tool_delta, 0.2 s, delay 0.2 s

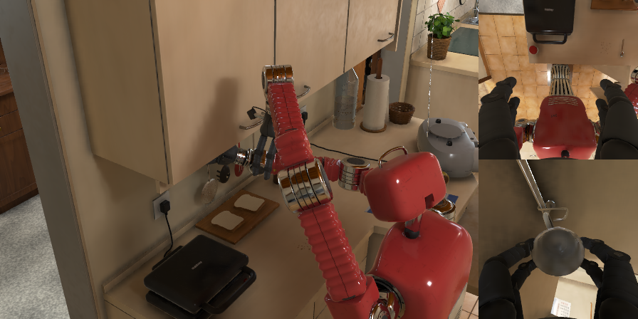R -174 886 1663, -94 -35 1, -35 94 -2, 64, tips 18 -40 146, 18 39 146, -18 38 146, -18 -39 146. L 83 745 1283, 0 100 0, 59 0 80, 126, tips 18 74 147, 18 -74 147, -18 -74 147, -18 74 147. Camera 1325, -1 50 87, 100 2 0

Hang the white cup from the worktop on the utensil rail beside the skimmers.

R502513497494500495485t500523495i500464490m500465490r500535490 L500500500
